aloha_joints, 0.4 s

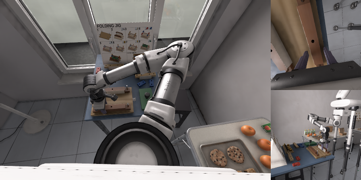R joints 31 101 -103 136 -92 73 8, 512 191 48, 0 0 -100, -99 -11 0, 51. Torso joints 617. Base. Head 1 55. Camera 243 2 618, 57 1 -82, 2 -100 0
[0.532, 1.758, -1.801, 2.375, -1.609, 1.281, 0.145, 0.46, 0.617, 0.000, 0.000, 0.000, 0.022, 0.958]

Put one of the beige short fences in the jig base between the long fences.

[0.671, 1.816, -1.644, 2.349, -1.449, 1.351, -0.027, 0.46, 0.618, 0.000, 0.000, 0.000, 0.023, 0.958]
